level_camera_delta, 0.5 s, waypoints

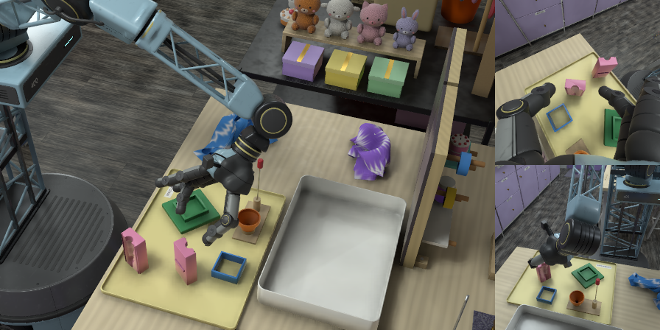R -87 1083 975, -56 72 -41, -60 -1 80, 80, tips 0 -53 176, 30 120 161, 0 50 178, -30 120 161. Base. Camera 2029, 1 69 73, 100 -2 0

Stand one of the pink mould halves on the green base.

R499521497500504498499t500500500i500505495m500500500r500505495 B500500500
